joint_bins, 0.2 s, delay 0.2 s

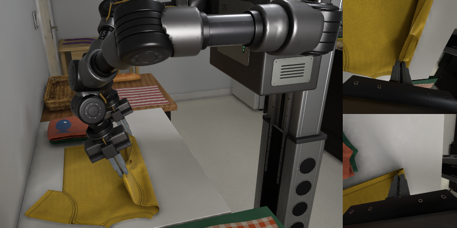R joints 89 20 -124 92 -63 18 70, 440 -202 39, -36 0 -93, -93 0 36, 4. L joints 95 7 -125 80 -62 29 73, 496 118 83, -33 0 -95, -95 0 33, 4. Torso joints 796. Base. Camera 557 874 574, -24 -89 -40, -96 27 -2

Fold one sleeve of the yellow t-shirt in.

126 124 126 118 127 135 122 0 121 118 118 103 128 142 115 0 128 128 128 128
